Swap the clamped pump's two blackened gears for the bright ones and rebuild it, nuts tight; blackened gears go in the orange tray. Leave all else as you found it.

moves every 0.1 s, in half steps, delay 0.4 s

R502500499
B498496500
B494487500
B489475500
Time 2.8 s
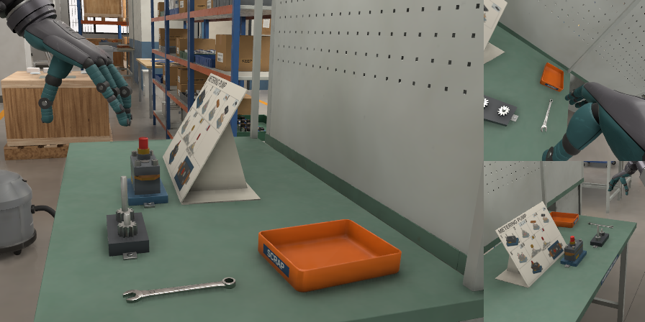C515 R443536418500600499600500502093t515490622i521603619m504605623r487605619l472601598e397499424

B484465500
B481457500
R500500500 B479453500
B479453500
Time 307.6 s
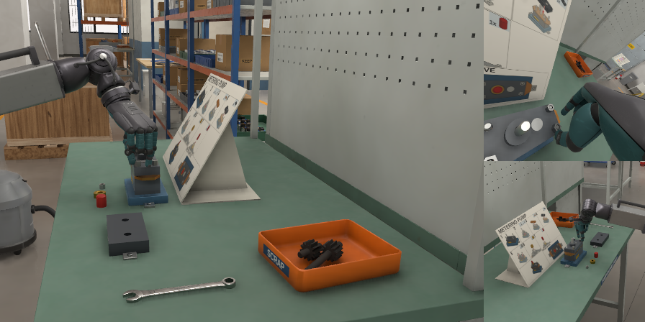C515 R445576507500600500582500443014t509523622i515566622m506536587r491531578l482532570e401532507

R488496508
R478490514
R482472512
R488456508498498501500
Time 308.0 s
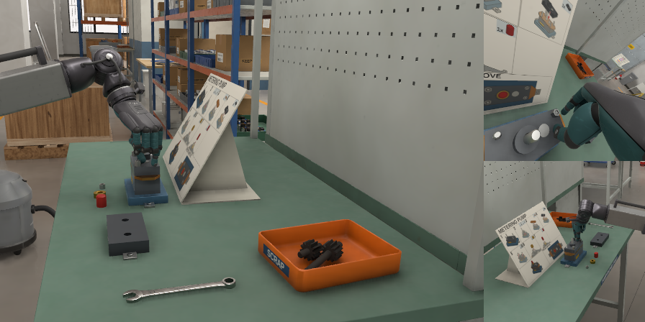C515 R448576510501600500582500442008t516529622i515567623m506536587r491531578l482532570e402532509

R472444519495494503500
R447446535492490506500
R428464548490488507500
R417488553488486508500
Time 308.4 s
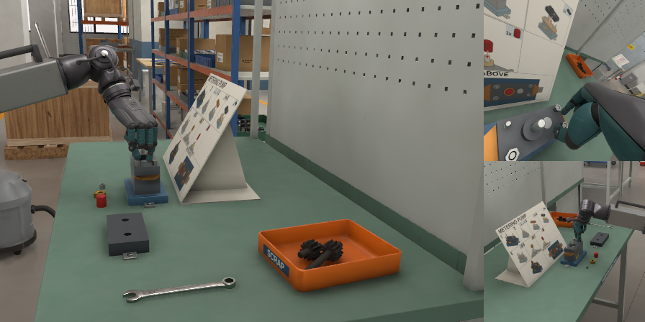C515 R444574512501600500582499443008t515529622i515567623m506536587r491531578l482532570e399530511

R413504550488484508500
R415516545487484509500
R430546535487484509500
R452576525487484509500
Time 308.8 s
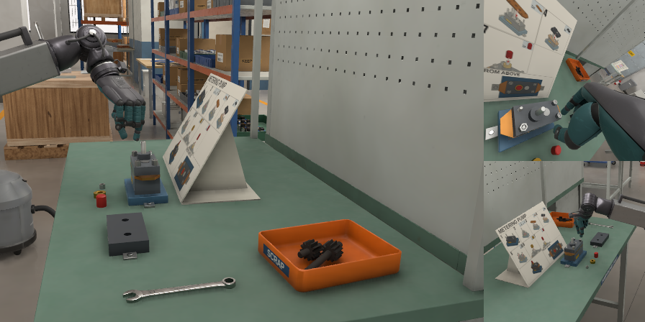C515 R436564518499600496585499447008t515529622i515567623m506536587r491531578l482532570e391521517

R476596511488486508500
R493598504492488506500
R502582499495492503500
R502556499497496502500
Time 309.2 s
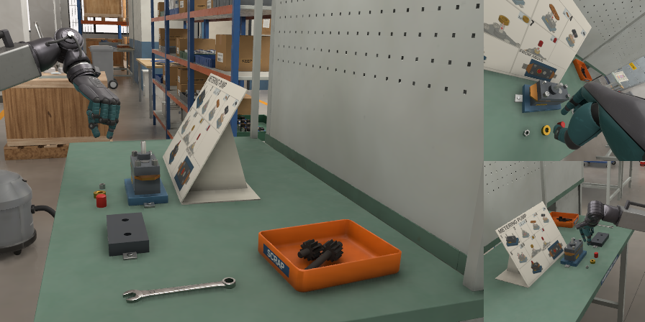C515 R416568529494599484591499458008t515529622i515567623m506536587r491531578l482532570e376525527

R502528499
R502510499
hold
hold
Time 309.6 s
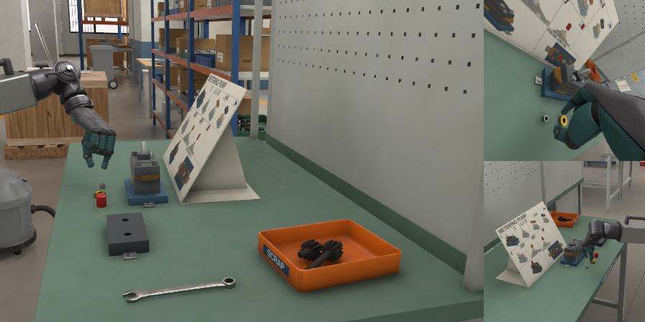C515 R413585531492597477594499466008t515529622i515567623m506536587r491531578l482532570e373542529

hold
R512514499500522500500
R517530501500542500500
R516536502501532502500
R507528500501512502500
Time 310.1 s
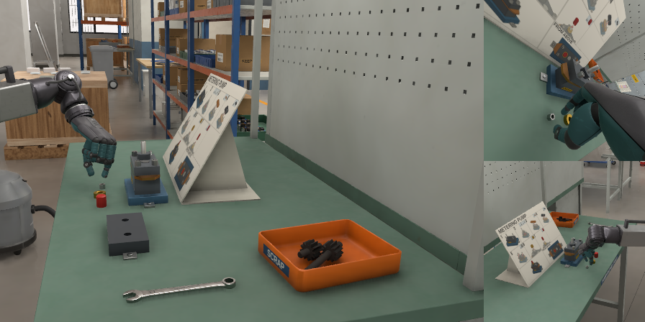C515 R413591531492597476594499467008t515529622i515567623m506536587r491531578l482532570e373545529

R502516499
hold
hold
hold
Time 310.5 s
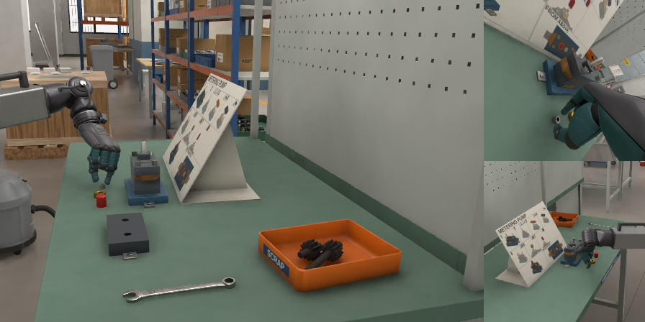C515 R415596531487597478586500449008t515529622i515567623m506536587r491531578l482532570e379549534

Rt500503500
Rt500504500i500499500
Rt500504500
Rt500504500
Rt500504500i500499500
Rt500504500i500499500
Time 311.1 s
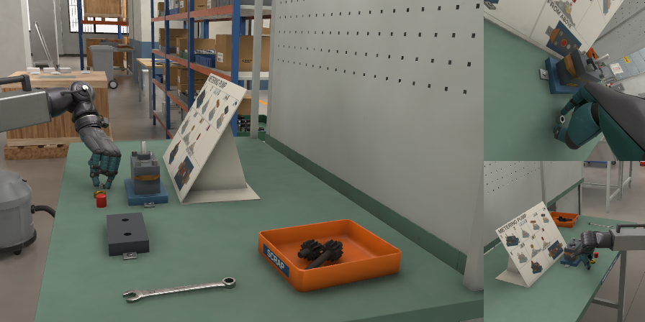C515 R415598531487597478586500448007t515530622i515567623m506536587r491531578l482532570e379551534

Rt500503500
Rt500503500i500498500
Rt499503500
Rt499503500i500498500
Rt500504500i501496499
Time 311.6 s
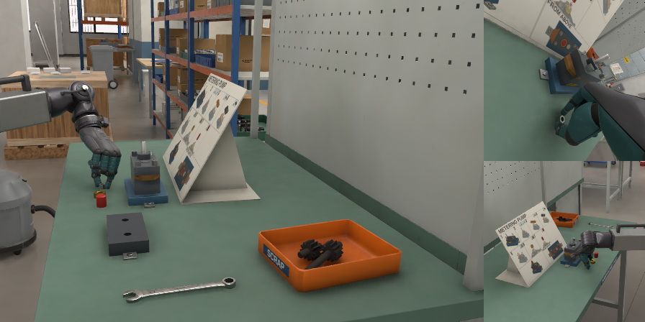C515 R415598531487597478586500448001t515535622i515566623m506536587r491531578l482532570e379551534

Rt500501499i500498499
Rt501506497i501494499m500499498r500499498l500500499
Rt501510495i501490498m500498496r500499496l501499496
Rt502511496i502488498m500498496l502499496
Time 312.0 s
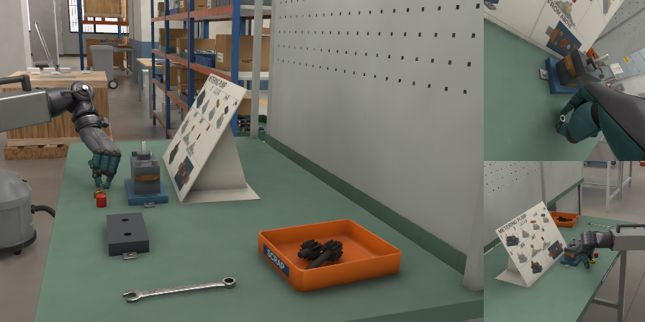C515 R415598531487597478586500448000t515538622i515564623m506536587r491531578l482532570e379551534

Rm500498496r500499496l502500496
Rm500498496r500499496l502500496
Rt501512496m500498496r500499496l501499496
Rt501512495i501491498m500499496r500499496l501499496
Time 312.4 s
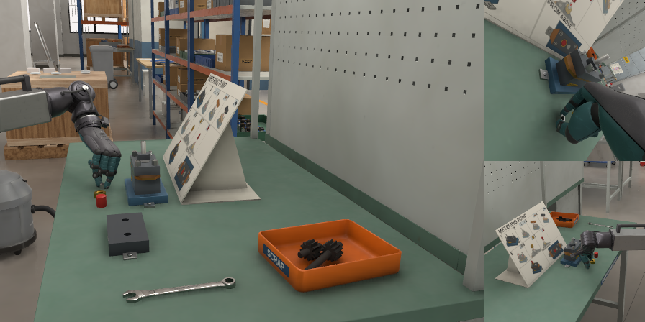C515 R415598531487597478586500448000t515539621i516563622m506536586r491531577l482532569e379551534

R501488497m500499496r500499496l500499496
R501466497m500499496r500499496
R502438499500502500500m501499496r500499496l500500498
R502410499m501499496r500500496l500501498
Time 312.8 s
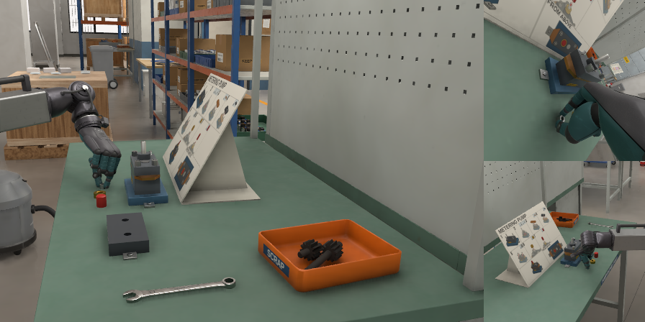C515 R415598531487597478586500448000t515538622i516561622m506534581r491530573l484531563e379551534

R512398499500504500500m500499496r500500496
R527396501500504500500m500499496r500500496
R555416507500506500500
R585448513498506501500m500500497r500500497
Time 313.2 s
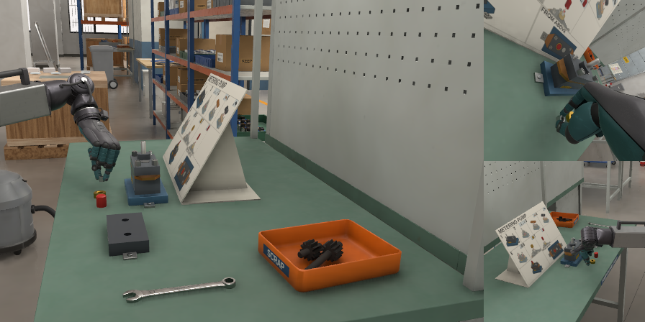C515 R415591531487597479585500448000t515538622i516561622m506533577r492528569l483530559e379545534

R607478513
R612500510500504500500
R593516506
R556528501
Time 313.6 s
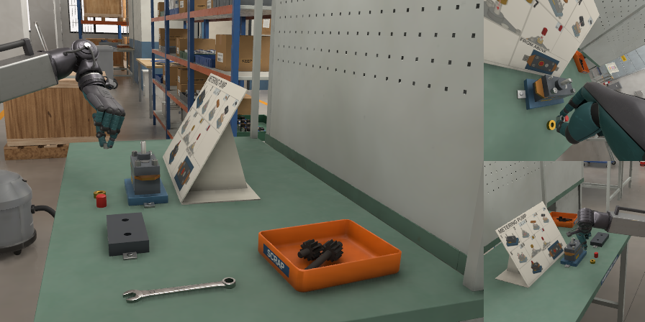C515 R420570532486597479584500445000t515538622i516561622m507532573r492528565l483531557e385527536

R525526498
R508514497
hold
hold
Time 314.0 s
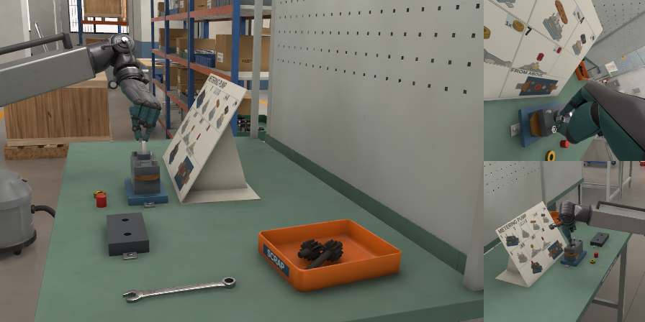C515 R441569535485597479582501443000t515538622i516561622m507532571r492528565l483531557e406525541

R502500499
hold
hold
hold
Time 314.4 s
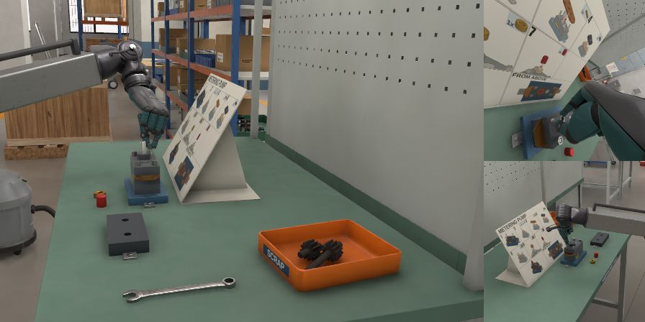C515 R444572535485597479582500443000t515538622i516561622m507532571r492528565l483531557e409528541

R501504497
R502508499500502500500
R502508499t503512495m500500499
R502508499
R501508497
R501506497
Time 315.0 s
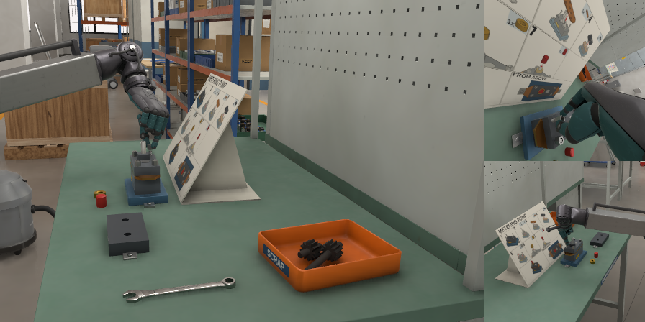C515 R444573535486597479582500443000t515538622i516561622m507532571r492528565l483531557e409529541

R502504499
R502504499
hold
hold
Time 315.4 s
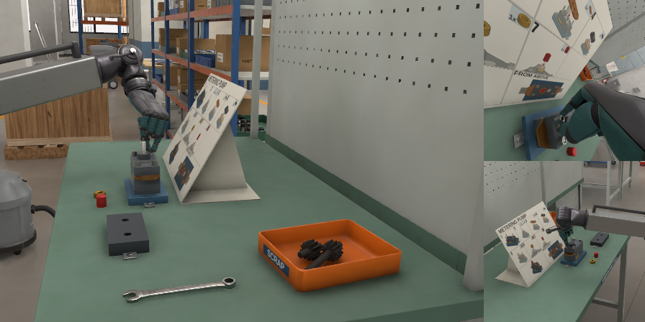C515 R444575535485597479582500442000t516538622i516561622m507532570r492528565l483531557e409530541

R503502498t501509497i501494499
R503504498t500503499i500498500r500500499l501500500
Rt500499500i500501500r500500499l499500500
Rr499500500l500500501
Ri500501500r499500500l500500501
Rt501500499i500501500r500500501l501500500
R501500497t500498500i499503501r501500500
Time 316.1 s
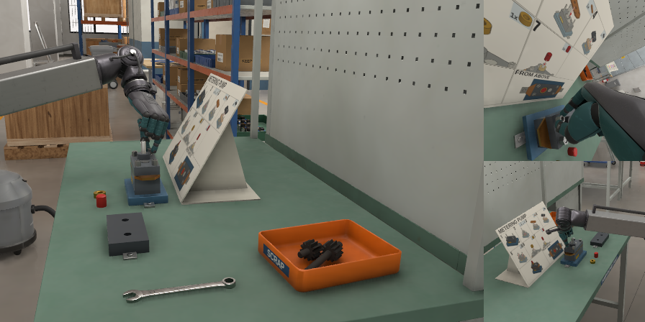C515 R444575535485597479582500442000t516538622i516561622m507532570r492528565l483531557e409531541

Rt500492500i499506501m500500504r500500503l500500502
Rt499492500i499505500m500501507r500501506l500500509
Rt499494500i499502500m500500509l500500506
R501500502m499503510r500500505l500501509
R498502518m499502506r500501503l500501505
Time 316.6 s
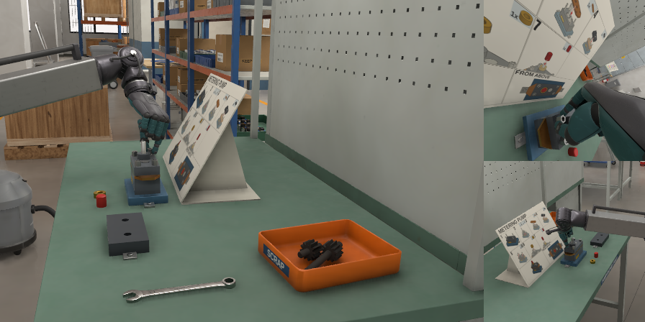C515 R444576535485597479582500442000t516535622i516563622m507532570r492528565l483531556e409532541

R494504531m500503506r500501503
R481502503m500501503r500501503l500501502
R475500466i500499500m500501503r500501503l500501502
R501498447m500501502l500501502
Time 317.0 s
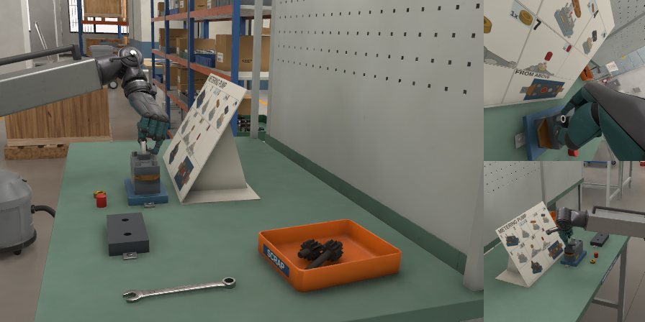C515 R444576535485597479582500442007t515528622i515567623m507533579r492529572l483531563e409532541

R535498455500500500500i500493499m500501502r499501502l500500503
R552500494i500498500
R542500530
R501500548t503504500i500501500
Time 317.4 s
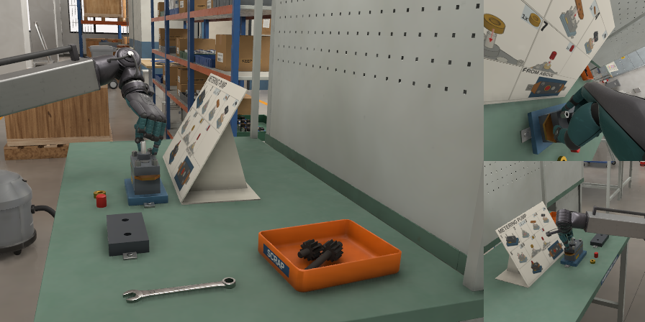C515 R442577536486597479582500442012t515528622i515572623m506535585r492530576l482532567e406532542

R464500540t507509499
R450500504t502504500
R464498464t501501500
R501500447
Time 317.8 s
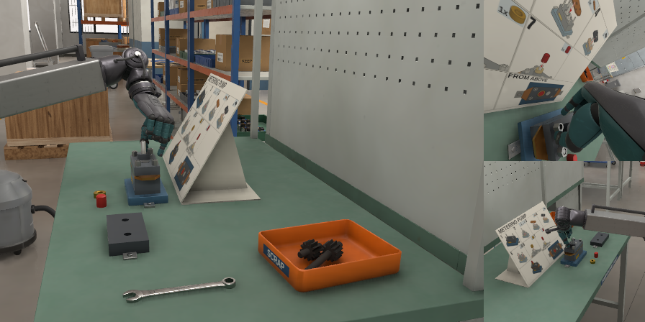C515 R448576534485597479582500443016t509521623i515566623m506536587r491531579l482532570e413532540

R537500454t499499500i499493500
R553500493i500498500
R541500533t500504499i500499500r500500499
R502500549t504504499i500501500
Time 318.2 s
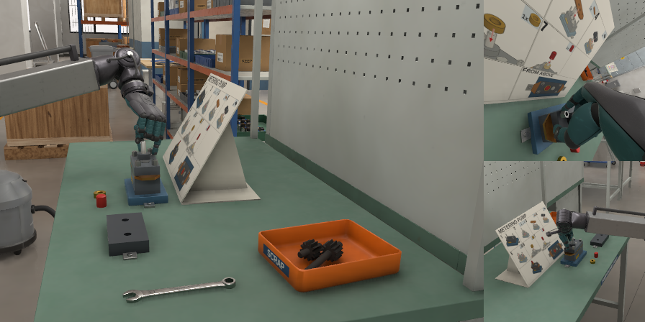C515 R442577537486597479582499443011t516529622i516573623m506536587r491531579l482532570e406532542

R464500540t508508499
R451498502
R462498465t501500500
R501500447t499499500
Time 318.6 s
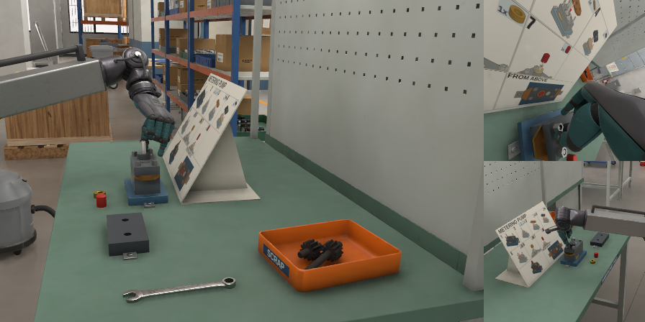C515 R448577532485597479582500443015t509522623i515566623m506536587r491531579l482532570e413532541

R538500456i500493499
R553498493i500497500
R541500533i500499500
R502500549t504504499i500501500
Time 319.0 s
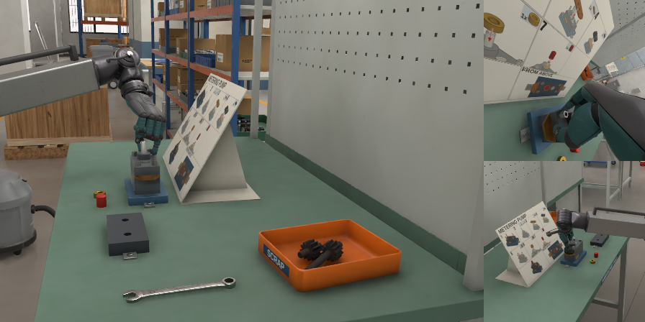C515 R441577535486597479582499443011t516529622i515572623m506536587r491531578l482532570e406532541

R466500542t508509499
R449500503t503504500
R461498463t500501500
R501498447
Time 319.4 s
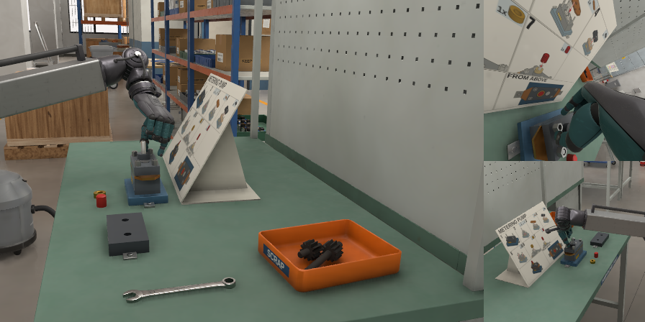C515 R448576534485597479582500443016t509521623i515566623m506536587r491531578l482532570e413532540

R535500455i499494499
R553500493
R541500533
R502500549i500501500
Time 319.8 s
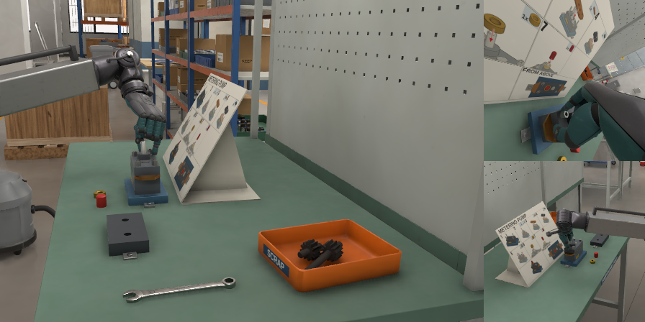C515 R442577536486597479582499443011t516529622i516572623m506536587r491531578l482532570e406532541

R464500540t508509499
R451500502t503504500
R464498464t501501500
R501500447t499499500
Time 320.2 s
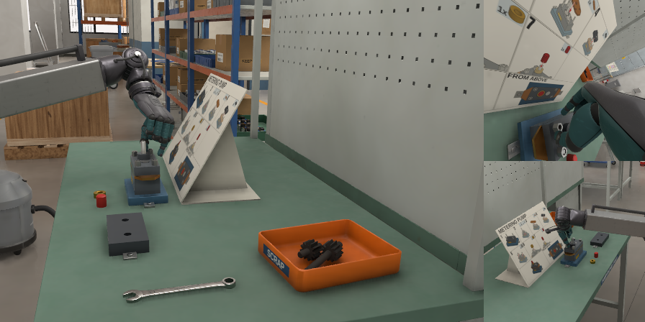C515 R448576534485597479582500443016t509521623i515566622m506536587r491531578l482532570e413532541

R536498457i499494500
R552500494
R541500533i500499500
R502500549
